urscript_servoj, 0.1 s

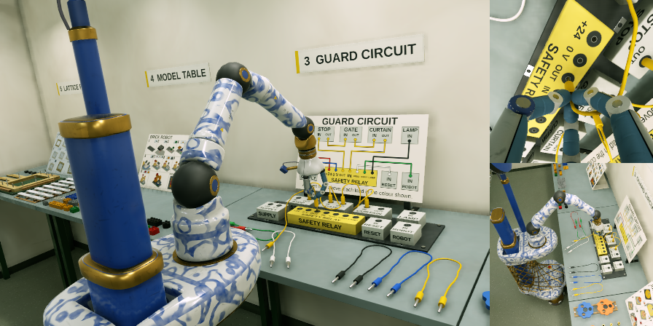R joints -16 43 -21 92 22 40 -16, 612 13 851, 16 0 -99, 99 3 16, 2, tips 0 -9 145, 8 4 145, -8 4 145. Torso joints 500. Base. Camera -553 -697 1322, 73 64 -24, 63 -77 -12
servoj([-0.2822, 0.7453, -0.3692, 1.5992, 0.3840, 0.6999, -0.2874])
rq_move(251)
set_thumb([0.000, -0.009, 0.145])
set_index([0.008, 0.004, 0.145])
set_middle([-0.008, 0.004, 0.145])
set_torso([0.500])
set_base([0.000, 0.000, 0.0000])

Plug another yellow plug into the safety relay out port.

servoj([-0.2770, 0.7625, -0.3602, 1.6035, 0.3904, 0.6803, -0.2920])
rq_move(255)
set_thumb([0.000, -0.006, 0.144])
set_index([0.004, 0.002, 0.143])
set_middle([-0.004, 0.002, 0.143])
set_base([0.000, 0.000, -0.0001])
